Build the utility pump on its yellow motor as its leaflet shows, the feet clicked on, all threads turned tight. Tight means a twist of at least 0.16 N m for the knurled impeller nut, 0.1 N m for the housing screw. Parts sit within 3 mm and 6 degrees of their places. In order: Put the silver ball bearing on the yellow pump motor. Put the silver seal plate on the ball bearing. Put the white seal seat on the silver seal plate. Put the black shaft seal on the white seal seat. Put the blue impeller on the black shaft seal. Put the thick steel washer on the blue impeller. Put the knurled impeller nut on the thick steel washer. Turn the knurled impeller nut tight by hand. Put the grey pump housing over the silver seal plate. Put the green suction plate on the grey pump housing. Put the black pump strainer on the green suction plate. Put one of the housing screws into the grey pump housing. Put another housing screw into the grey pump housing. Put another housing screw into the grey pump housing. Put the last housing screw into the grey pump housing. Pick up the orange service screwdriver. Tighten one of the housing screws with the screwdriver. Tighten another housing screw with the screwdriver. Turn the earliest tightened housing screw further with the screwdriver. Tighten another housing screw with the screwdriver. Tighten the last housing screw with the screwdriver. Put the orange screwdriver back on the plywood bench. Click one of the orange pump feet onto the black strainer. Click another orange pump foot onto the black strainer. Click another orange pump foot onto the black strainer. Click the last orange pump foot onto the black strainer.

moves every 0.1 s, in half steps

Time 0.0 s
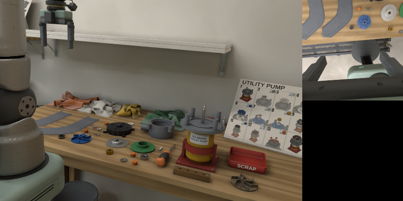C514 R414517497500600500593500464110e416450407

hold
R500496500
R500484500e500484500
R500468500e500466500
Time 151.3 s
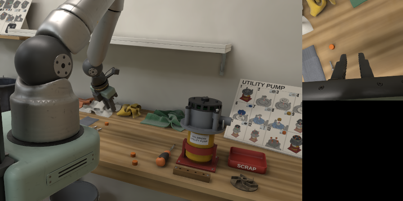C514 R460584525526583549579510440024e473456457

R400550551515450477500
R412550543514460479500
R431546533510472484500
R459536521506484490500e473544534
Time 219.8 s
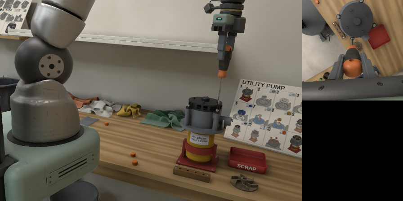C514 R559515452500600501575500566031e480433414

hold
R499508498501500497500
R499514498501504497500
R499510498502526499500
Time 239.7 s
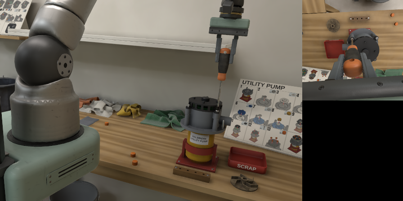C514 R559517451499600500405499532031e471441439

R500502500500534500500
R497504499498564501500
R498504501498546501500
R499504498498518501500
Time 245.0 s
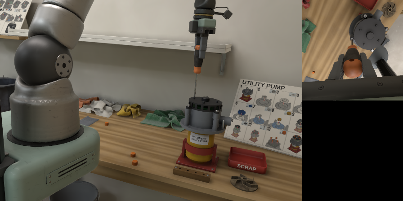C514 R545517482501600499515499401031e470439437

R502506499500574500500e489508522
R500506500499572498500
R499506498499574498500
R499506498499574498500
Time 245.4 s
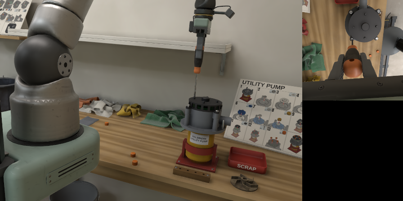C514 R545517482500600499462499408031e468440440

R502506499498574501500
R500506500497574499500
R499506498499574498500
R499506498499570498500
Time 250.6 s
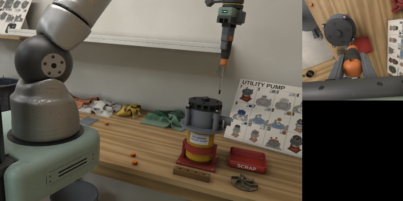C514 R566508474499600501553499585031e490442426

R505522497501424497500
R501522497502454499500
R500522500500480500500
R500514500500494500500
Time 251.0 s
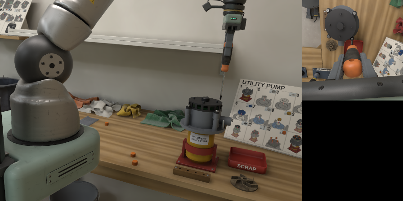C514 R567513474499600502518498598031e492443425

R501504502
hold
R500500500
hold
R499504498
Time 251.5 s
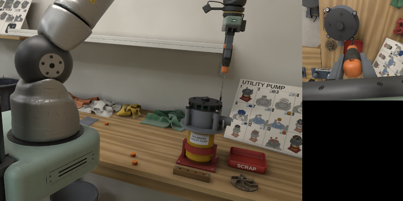C514 R567514474499600502517498598031e492443425

R501506497498500501500
R501504497
R500504500
R500506500
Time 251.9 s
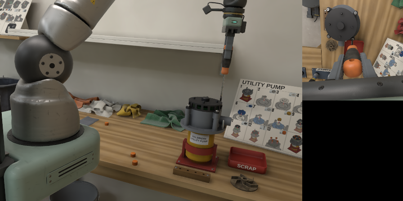C514 R567515474499600501517499599031e492443425

R500512500
hold
hold
hold
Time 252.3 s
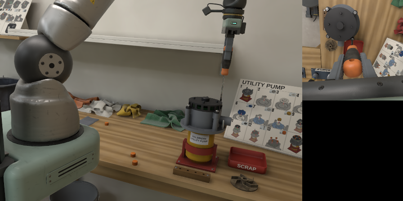C514 R567516474500600502517498598031e492443425

R500506500498550501500
R500506500498598501500
R501506502498616501500
R501508502498618501500e483504529
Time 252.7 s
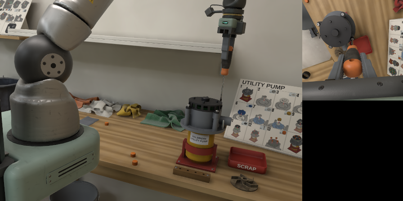C514 R567516474500600502568498573031e490443427

R501508502498618501500
R501506502498618501500
R502506499500620500500
R502506499500618500500
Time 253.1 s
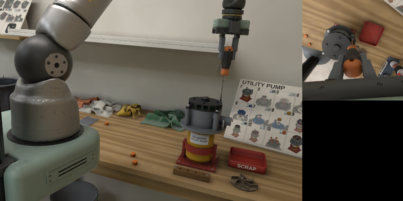C514 R568516474501600501600499493031e487444433

R502506499498618501500
R502506499498618501500
R502506499498618501500
R501506497498618501500e489516531
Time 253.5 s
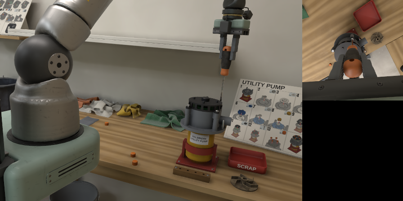C514 R568516474501600500558499418031e486446437

R501506497498618501500
R499506498497620499500
R499506498498620501500
R501506497498618501500
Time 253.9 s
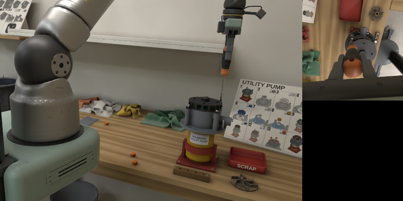C514 R568516473500600499473499404031e484448443

R499506498498618501500
R499506498497618499500e489518531
R497506499497618499500
R497506499498618501500
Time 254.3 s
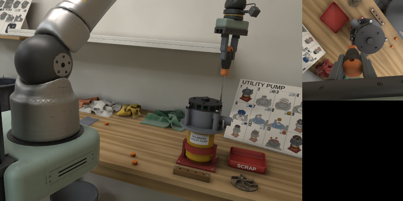C514 R568516473499600500408499460031e482452448

R499506498498618501500
R497506499498618501500
R498506501498618501500e489524531
R498504501498612501500
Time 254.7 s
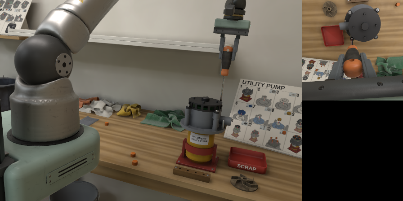C514 R567516473498600501411498546031e480455453

R498494501497570499500
R498486501497516499500
R499486498498454501500
R502496499500406500500
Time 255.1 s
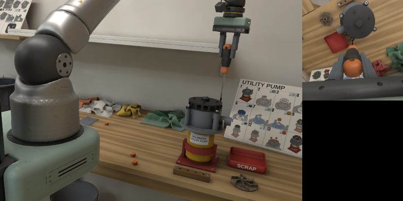C514 R567514473498600500419499558031e480456454

R504498498502386499500
R502498499501384502500
R503500501501384502500e511490481
R503502501500382500500
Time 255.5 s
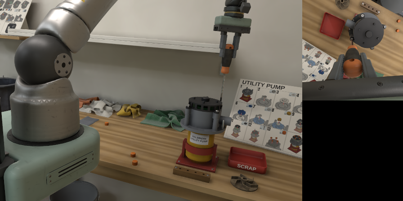C514 R568514473498600499403498475031e482452449

R501500502500382500500
R501498502500384500500
R501500502500382500500
R501500502500382500500
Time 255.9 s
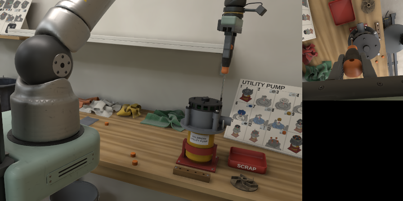C514 R568515473500600498459498409031e483449444

R501500502501382502500
R501500502501382502500e506490481
R498500501500382500500
R496500502500384500500
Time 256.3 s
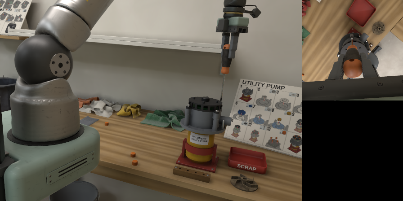C514 R568515474501600499545498411031e485446439

R498500501500382500500
R500500500500382500500
R498498501501382502500
R498500501501382502500
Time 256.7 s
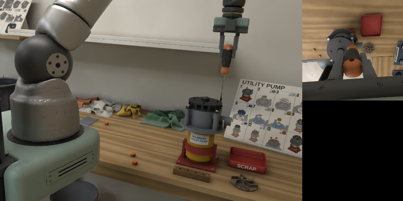C514 R568515474501600500598499479031e487444433

R498500501502382499500
R497500499502386499500
R497500499500406500500e505498488
R500500500500430500500
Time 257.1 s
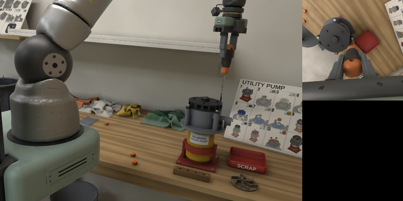C514 R567515474501600501582499557031e489443429

R498500501500462500500
R501498497500488500500
R500500500
hold
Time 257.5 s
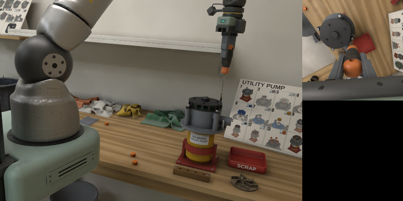C514 R567515474500600501571499571031e489443428

R500500500500500500500
hold
R500504500
R500512500
R500512500500514500500
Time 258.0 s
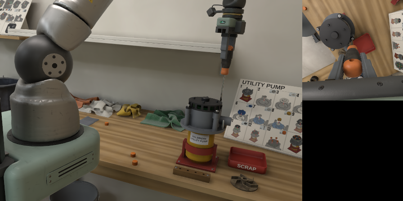C514 R567515474500600501571499571031e490443428

R502506499500540500500
R502504499500570500500
R502504499498598501500
R503504501498614501500
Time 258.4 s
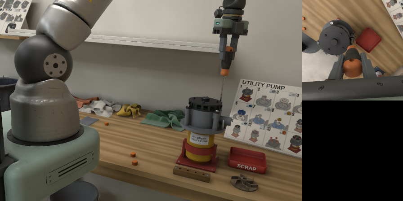C514 R567516474501600502596499529031e488443430

R503504501498618501500
R502504499498618501500
R502504499497618499500e486510530
R502504499497620499500
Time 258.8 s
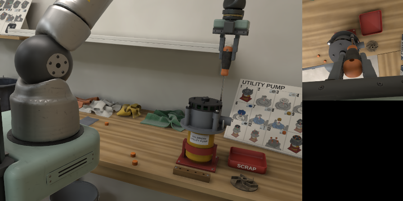C514 R568516474501600500583499444031e486445436

R501504497498620501500
R501504497500618500500
R501504497498620501500
R501504497497620499500e489518531
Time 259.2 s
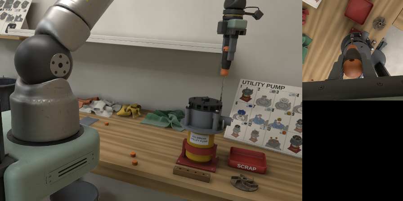C514 R568516474500600499508500400031e485447441

R499504498497618499500
R499504498497618499500
R499504498498618501500
R499504498498620501500
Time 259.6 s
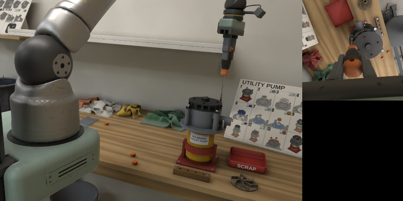C514 R568516473499600500427499431031e483451446

R499504498497620499500e489518531
R497504499497618499500
R497504499497618499500
R499504498498620501500
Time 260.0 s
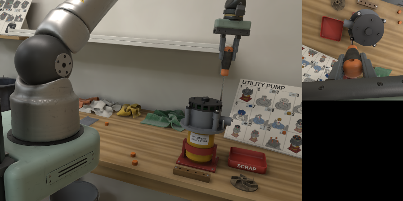C514 R567516473499600501401498513031e481454451

R499504498498620501500
R498498501497592499500e490520525
R498488501497544499500
R500484500497486499500
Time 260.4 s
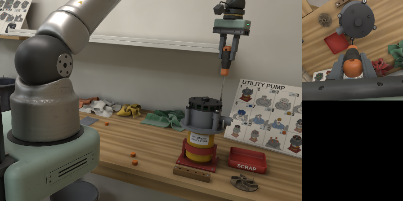C514 R567516473499600501429498570031e479457455

R501490497500428500500
R502498499500394500500
R502498499500384500500
R503500501500382500500
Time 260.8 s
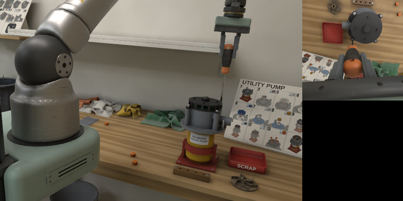C514 R568514473499600500400499508031e481453450

R503500501501382502500e508488480
R503500501501382502500
R503500501500384500500
R501500502502384499500
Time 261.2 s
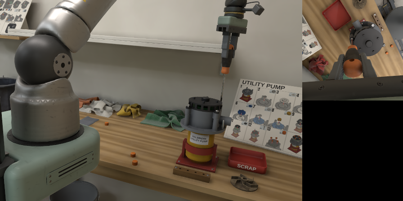C514 R568515473499600499431498428031e483450446

R501498502500382500500
R500500500500382500500
R499500503500382500500
R499500503500382500500e504490482
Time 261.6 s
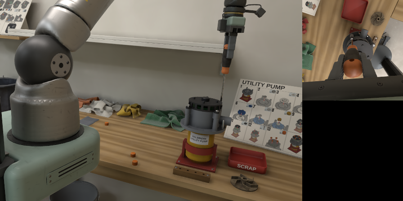C514 R568515474500600499513499401031e485447440

R498500501500382500500
R498500501500382500500
R500500500500382500500
R498500501500382500500
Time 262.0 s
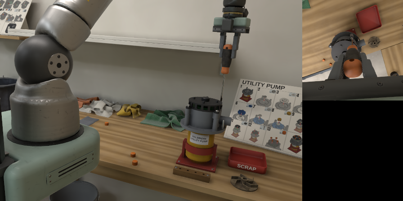C514 R568515474501600499579499439031e486445435

R498500501500382500500
R498498501500384500500
R497500499500384500500e507496483
R497500499500394500500
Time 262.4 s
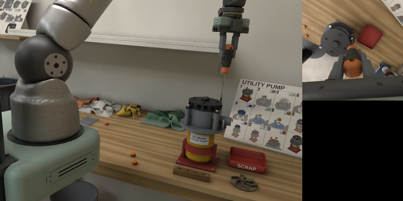C514 R568515474501600501597499523031e488443431

R497500499500416500500
R500500500500446500500
R500500500500476500500
R500500500500494500500
